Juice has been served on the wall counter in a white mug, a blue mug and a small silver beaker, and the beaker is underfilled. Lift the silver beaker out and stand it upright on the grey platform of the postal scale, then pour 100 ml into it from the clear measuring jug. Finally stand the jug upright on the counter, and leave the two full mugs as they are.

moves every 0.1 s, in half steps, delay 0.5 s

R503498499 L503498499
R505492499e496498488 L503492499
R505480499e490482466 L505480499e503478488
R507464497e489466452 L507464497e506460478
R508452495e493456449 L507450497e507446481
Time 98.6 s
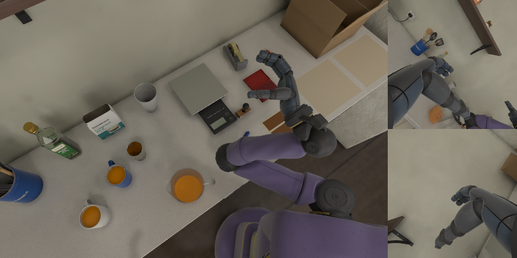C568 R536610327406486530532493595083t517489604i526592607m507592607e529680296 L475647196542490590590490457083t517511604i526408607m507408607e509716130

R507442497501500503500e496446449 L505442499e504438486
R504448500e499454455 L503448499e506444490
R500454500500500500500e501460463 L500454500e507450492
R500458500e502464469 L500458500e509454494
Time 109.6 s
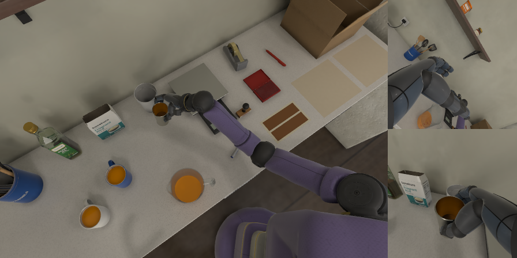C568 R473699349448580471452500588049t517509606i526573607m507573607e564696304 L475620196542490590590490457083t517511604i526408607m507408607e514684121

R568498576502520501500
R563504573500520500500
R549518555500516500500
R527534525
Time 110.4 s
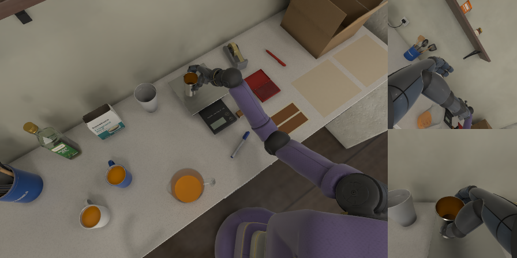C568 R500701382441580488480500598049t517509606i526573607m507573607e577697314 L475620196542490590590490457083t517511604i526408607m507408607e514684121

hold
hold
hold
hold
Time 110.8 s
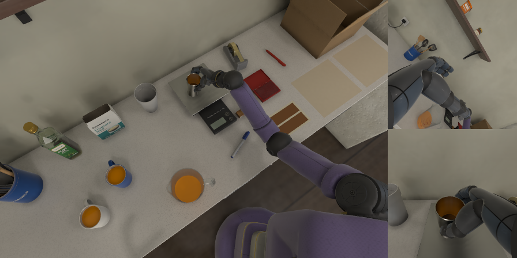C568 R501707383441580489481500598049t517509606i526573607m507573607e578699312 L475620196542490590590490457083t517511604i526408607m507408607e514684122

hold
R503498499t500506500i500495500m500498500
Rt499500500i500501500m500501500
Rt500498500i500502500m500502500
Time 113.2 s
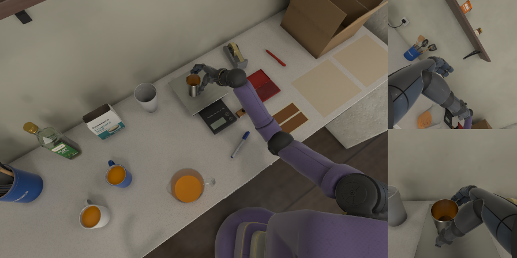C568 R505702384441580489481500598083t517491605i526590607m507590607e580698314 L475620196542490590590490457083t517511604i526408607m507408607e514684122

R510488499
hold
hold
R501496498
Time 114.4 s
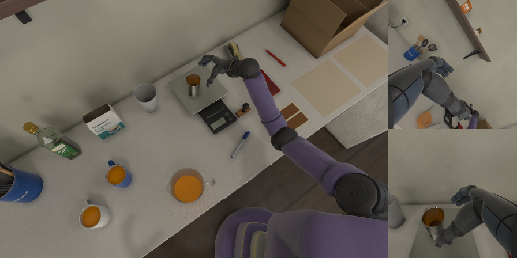C568 R512692385441580489480500598083t517491605i526590607m507590607e583696317 L475620196542490590590490457083t517511604i526408607m507408607e514684122

R502494497 L504494498
R502484497e500486500 L504486498e501486498
R501472498e498472499 L504474498e504472498
R504462498e497460498 L505462496e505460499
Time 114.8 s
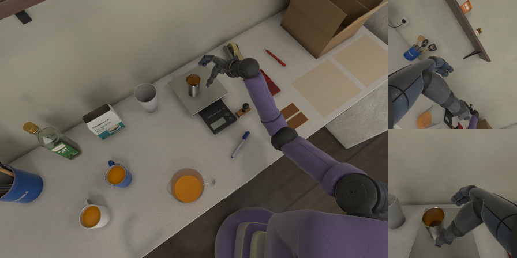C568 R512692385441580489481500598083t517491605i526590607m507590607e583696317 L475620196542490590590490457083t517511604i526408607m507408607e514684122

R504454498e497454498 L505456496e505454499
R502444497e496448500 L502446497e503446499
R501442498e496448500 L501444498e500444500
R501450498e496452500 L501452498e502452501
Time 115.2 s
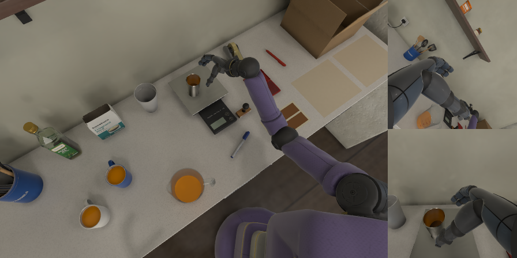C568 R512689385441580489481500598083t517491605i526590607m507590607e583694317 L475617196542490590590490457083t517511604i526408607m507408607e515680121

R501456498e498456499 L502458497e503456502
R502456497e498456499 L502458497e503456502
R502458497e499456497 L502458497e503458502
R502458497e498456496 L502458497e503456502
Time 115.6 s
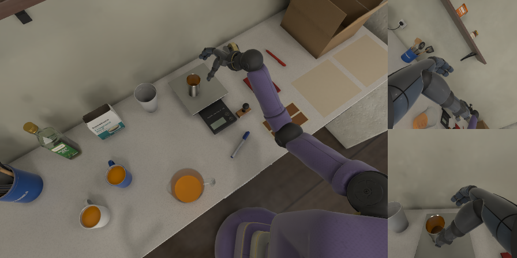C568 R512679385441580489481500598083t517491605i526590607m507590607e582683317 L475606196542490590590490457083t517511604i526408607m507408607e515669121

R504456498e497456498 L504456498e503456502
R503452499e497454498 L503454499e502454501
R501454498e498454499 L501456498e502456501
R502456497e498456499 L502458497e502456501
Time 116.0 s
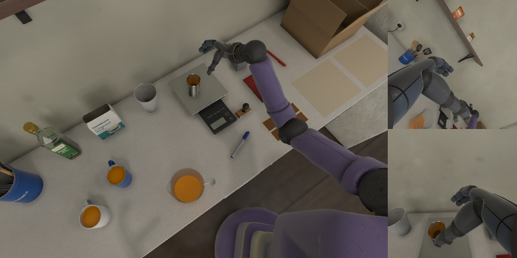C568 R512670385441580489480500598083t517491605i526590607m507590607e582674317 L475597196542490590590490457083t517511604i526408607m507408607e516660121

R502458497e498458499 L502460497e503458502
R502458497e497456498 L502458497e502458501
R501456498e497456498 L502458497e502458501
R503458499e497456498 L502460497e502458501
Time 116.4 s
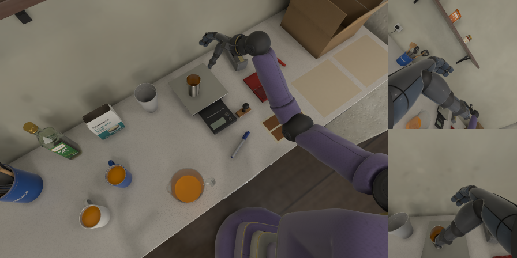C568 R512661385441580489480500598083t517491605i526590607m507590607e582664316 L475588196542490590590490457083t517511604i526408607m507408607e517650121

R502458497e497456498 L502460497e502458501
R502462497e498458496 L504462498e503462502
R502470497e499466497 L504472498e504470500
R504484498e499480497 L504484498e502482501
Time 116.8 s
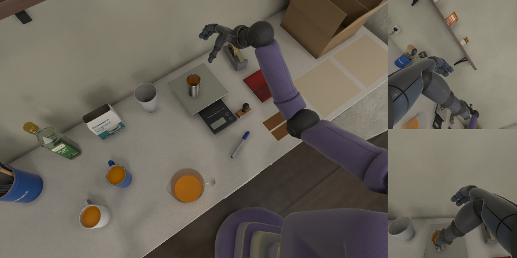C568 R512652385441580488480500598083t517491605i526590607m507590607e582655316 L475579196542490590590490457083t517511604i526408607m507408607e517641121

L501494498
hold
hold
hold
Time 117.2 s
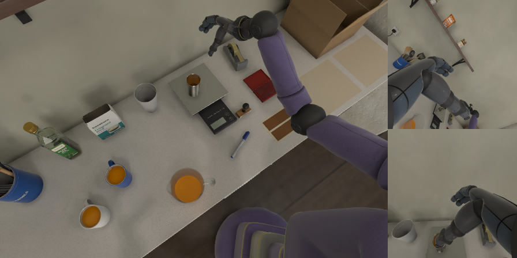C568 R512645385441580488480500598083t517491605i526590607m507590607e582648315 L475573196542490590590490457083t517511604i526408607m507408607e518635121

L505496496
R501494498
R498496496
R488500488503496502500
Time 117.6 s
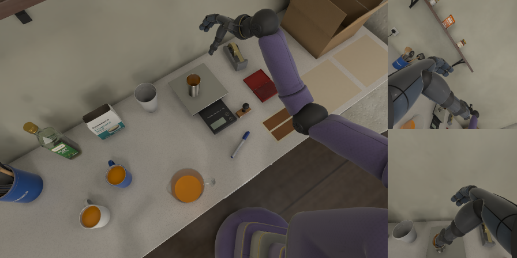C568 R512645385442580488480500598083t517491605i526590607m507590607e582646315 L474572196542490590590490457083t517511604i526408607m507408607e518633120

R471506478508490507500
R452510464513484513500
R433512448517480518500
R425510434522476522500
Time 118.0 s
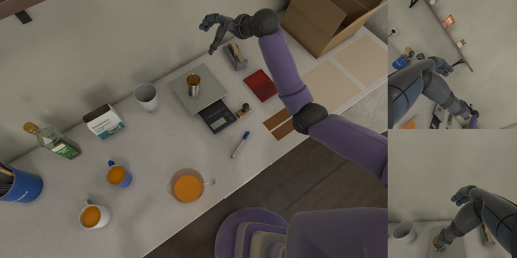C568 R511645385441580489480500598083t517491605i526590607m507590607e582646315 L475572196542490590590490457083t517511604i526408607m507408607e518633120

R427506423525474524500
R436500417524474526500
R444494410523474528500
R454490407523474528500
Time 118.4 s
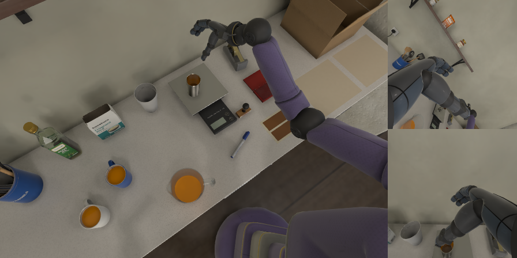C568 R503647380437577489472491596083t517491605i526590607m507590607e581648312 L475572196542490590590490457083t517511604i526408607m507408607e518633120

R461488402522476530500
R469486397519476530500
R479484396515478530500
R488482397514480532500
